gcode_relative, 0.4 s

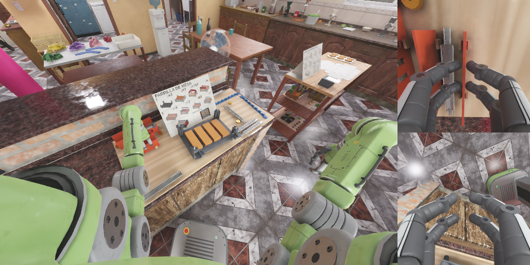R 440 -460 1113, 0 0 -100, -94 33 0, 16, tips 18 -16 147, 18 16 147, -18 16 147, -18 -16 147. L 494 396 998, 0 0 -100, -70 -71 0, 6, tips 18 11 146, 18 -12 146, -18 -11 147, -18 11 147. Base. Camera 108 13 1668, 62 11 -78, 17 -99 0

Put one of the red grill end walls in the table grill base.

T1 G91 G1 X0.0 Y0.0 Z0.0 A0.0 B0.0 C0.0 S15.7
T2 G91 G1 X0.0 Y0.0 Z0.0 A0.0 B0.0 C0.0 S0.0
T2 M100 (thumb) 0.0 -10.8 -4.4
T2 M100 (index) 0.0 15.1 -6.4
T2 M100 (middle) 0.0 15.8 -7.2
T2 M100 (ring) 0.0 -15.2 -7.3
